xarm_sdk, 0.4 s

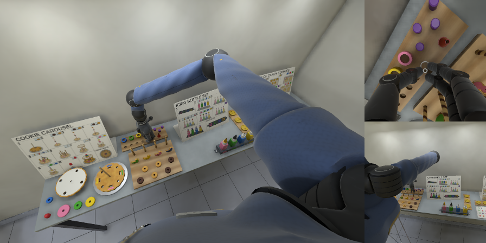R 732 77 43, 0 0 -100, -78 -63 0, 6, tips 0 -16 177, 15 14 178, -15 10 178. Base. Head -15 50. Camera 140 -16 893, 61 -17 -77, -26 -97 0
arm.set_servo_cartesian([731.5, 76.8, 43.3, -179.9, 0.1, -51.1])
arm.set_gripper_position(33)
arm.move_thumb(0.0, -16.3, 176.7)
arm.move_index(15.2, 14.3, 178.2)
arm.move_middle(-15.2, 10.0, 177.9)
base.move(0.0, 0.0, 0.0)
head.move(-14.9, 50.1)

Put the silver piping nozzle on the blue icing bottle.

arm.set_servo_cartesian([731.6, 74.7, 78.0, -180.0, 0.1, -51.1])
arm.set_gripper_position(28)
arm.move_thumb(0.0, -15.4, 176.4)
arm.move_index(15.2, 13.9, 177.8)
arm.move_middle(-15.2, 10.7, 177.9)
base.move(0.1, 0.0, 0.0)
head.move(-14.7, 50.1)
